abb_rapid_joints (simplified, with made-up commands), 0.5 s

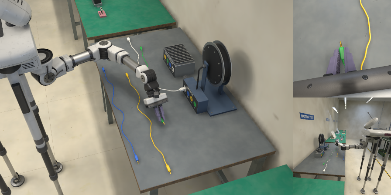R joints -20 88 87 95 83 54 13, 727 -392 50, 5 -64 -77, -100 -8 0, 11. Torso joints 532. Base. Camera 249 -1373 1222, 27 67 -69, 92 -38 -1
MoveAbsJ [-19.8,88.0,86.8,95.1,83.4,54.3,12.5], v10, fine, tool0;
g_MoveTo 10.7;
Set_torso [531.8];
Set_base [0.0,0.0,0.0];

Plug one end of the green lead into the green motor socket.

MoveAbsJ [-20.0,95.2,88.4,95.4,93.6,51.6,-14.3], v150, fine, tool0;
g_MoveTo 0.0;
Set_base [0.2,-0.1,0.0];
